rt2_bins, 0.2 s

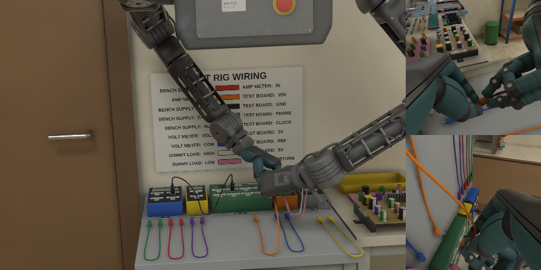R 133 -62 103, 86 0 -50, 0 100 0, 0, tips 15 37 124, 16 53 126, 6 44 70, -10 40 62. L 163 -64 97, -50 0 -87, -1 100 0, 0, tips 15 -36 125, 16 -57 126, 7 -45 63, -10 -43 55. Base. Camera -1296 153 610, 97 -3 -23, -4 -100 -4

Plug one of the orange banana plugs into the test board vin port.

0 128 128 128 128 128 128 255 128 128 128 128 128 128 128 128 126 128 128 126 128 128 129 128 128 128 254 127 135 130 126 119 130 128 128 128 128 128 128 128 128 128
